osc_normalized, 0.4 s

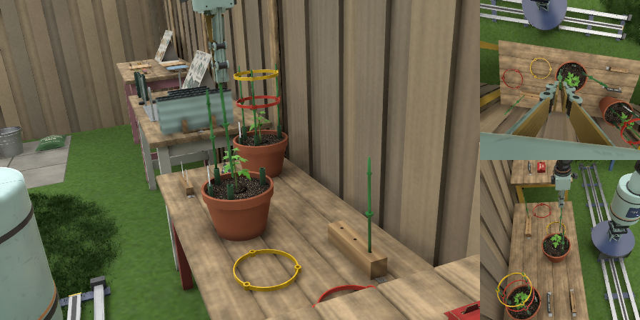R 265 -629 524, -1 -2 -100, 100 -1 -1, 6. Base. Camera -845 -318 699, 90 -28 -35, -32 -94 -8

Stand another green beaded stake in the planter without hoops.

[0.011, 0.014, -0.003, 0.000, 0.000, 0.000, 1.00, 0.000, 0.000, 0.000]
